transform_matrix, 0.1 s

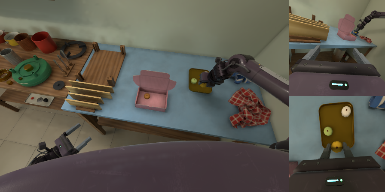R 534 -420 79, 34 -9 -94, -27 -96 0, 39. L 319 288 53, 65 -76 -7, -72 -64 26, 110. Base. Camera 119 -8 719, 49 -5 -87, -11 -99 0
right matrix: 0.901 -0.270 0.339 0.534 -0.253 -0.963 -0.094 -0.420 0.352 -0.001 -0.936 0.079; gripper: 0.039
left matrix: 0.244 -0.723 0.646 0.319 0.118 -0.639 -0.760 0.288 0.963 0.261 -0.070 0.053; gripper: 0.110
base: 0.000 0.000 0.000

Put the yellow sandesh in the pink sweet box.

right matrix: 0.903 -0.263 0.339 0.503 -0.247 -0.965 -0.091 -0.380 0.351 -0.002 -0.936 0.086; gripper: 0.034
left matrix: 0.244 -0.723 0.646 0.320 0.118 -0.639 -0.760 0.288 0.963 0.262 -0.070 0.053
